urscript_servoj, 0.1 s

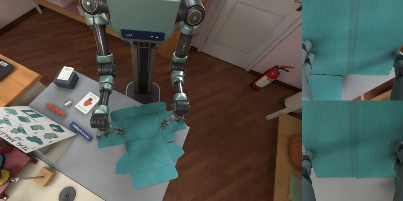R joints 28 -7 68 -5 -91 -104, 577 -176 17, 7 2 -100, -28 96 0, 126, tips 0 -76 145, 12 74 146, -12 74 146. L joints 8 -1 96 -2 -100 -74, 472 235 17, 7 2 -100, -28 96 0, 126, tips 0 76 145, 12 -75 146, -12 -74 147. Torso joints 771. Base. Camera 755 35 914, -44 4 -90, -4 100 7
servoj([0.4815, -0.1201, 1.1785, -0.0871, -1.5935, -1.8074]) # right
rq_move(0) # right
set_thumb([0.000, -0.076, 0.145]) # right
set_index([0.012, 0.074, 0.146]) # right
set_middle([-0.012, 0.074, 0.146]) # right
servoj([0.1321, -0.0219, 1.6739, -0.0395, -1.7386, -1.2898]) # left
rq_move(0) # left
set_thumb([0.000, 0.076, 0.145]) # left
set_index([0.012, -0.075, 0.146]) # left
set_middle([-0.012, -0.074, 0.147]) # left
set_torso([0.771])
set_base([0.000, 0.000, 0.0000])

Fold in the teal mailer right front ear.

servoj([0.4281, -0.1238, 1.2522, -0.0955, -1.6128, -1.7759]) # right
set_index([0.012, 0.074, 0.147]) # right
servoj([0.1445, -0.0149, 1.6539, -0.0378, -1.7263, -1.3300]) # left
set_thumb([0.000, 0.075, 0.145]) # left
set_index([0.012, -0.073, 0.147]) # left
set_middle([-0.012, -0.073, 0.147]) # left
set_base([0.000, 0.000, -0.0003])
